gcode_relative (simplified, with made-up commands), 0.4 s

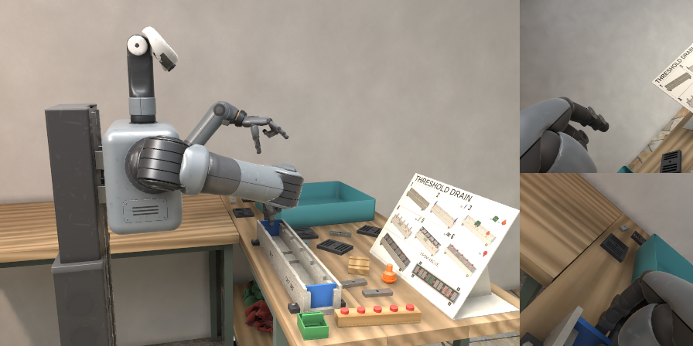R 462 284 71, 1 3 -100, 2 100 3, 7, tips 17 34 124, 24 57 125, 6 57 124, -14 43 56. L 507 420 331, 48 -17 -86, -81 30 -50, 71, tips 17 13 122, 29 -105 124, 6 -44 75, -13 -40 67. Base. Camera 56 -1111 565, 25 94 -21, 97 -25 0

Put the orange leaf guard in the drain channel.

T1 G91 G1 X0.0 Y0.1 Z0.9 A0.0 B0.0 C0.0 S18.8
T1 M100 (thumb) 0.0 -2.9 0.0
T1 M100 (index) 0.5 3.5 -0.5
T1 M100 (middle) 0.0 3.1 0.0
T1 M100 (ring) 0.0 -2.3 8.5
T2 G91 G1 X0.5 Y-0.7 Z-0.2 A0.0 B0.0 C0.0 S69.4
T2 M100 (thumb) 0.0 -1.3 0.4
T2 M100 (index) -0.5 4.0 1.0
